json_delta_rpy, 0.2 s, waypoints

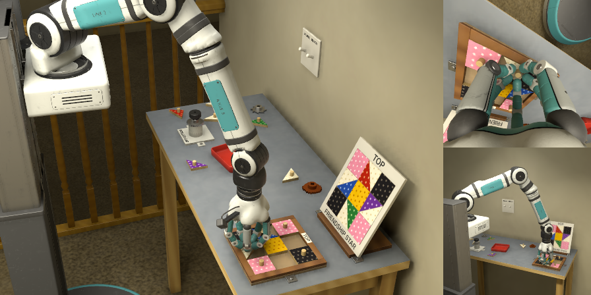R 456 -360 37, 0 0 -100, 34 94 0, 19, tips 0 -17 147, 18 -6 147, 11 15 147, -10 14 147, -16 -5 147. Base. Camera 112 -1512 1060, 20 83 -53, 97 -24 0

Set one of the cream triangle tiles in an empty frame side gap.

{"arm": {"position": {"x": 2.3, "y": 2.6, "z": 23.8}, "rotation": {"roll": -1.4, "pitch": -1.7, "yaw": -0.5}, "grip": 0.20, "thumb": {"thumb_x": 0.0, "thumb_y": -8.0, "thumb_z": 0.0}, "index": {"index_x": 8.0, "index_y": -3.0, "index_z": 0.0}, "middle": {"middle_x": 4.0, "middle_y": 6.0, "middle_z": 0.0}, "ring": {"ring_x": -4.0, "ring_y": 6.0, "ring_z": 0.0}, "little": {"little_x": -7.0, "little_y": -3.0, "little_z": 0.0}}, "base": {"forward": 0.0, "left": 0.1, "turn_left": 0.0}}
